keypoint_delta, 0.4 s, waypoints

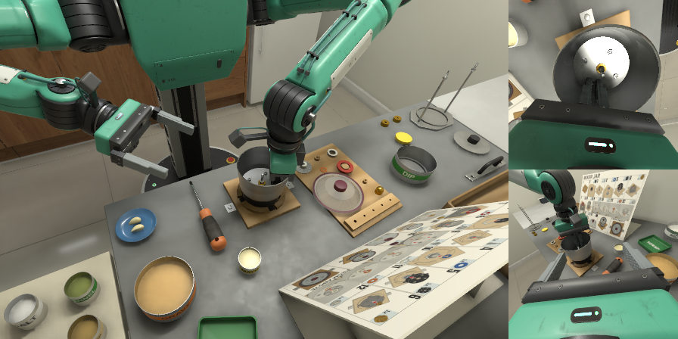R -126 368 381, 94 26 -23, -23 0 -97, 110. L 77 488 406, 0 100 0, 1 0 100, 8. Base. Camera 550, 4 74 67, 100 -6 0

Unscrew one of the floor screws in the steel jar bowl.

R500500500 L500500501499501514498500484 B500500500
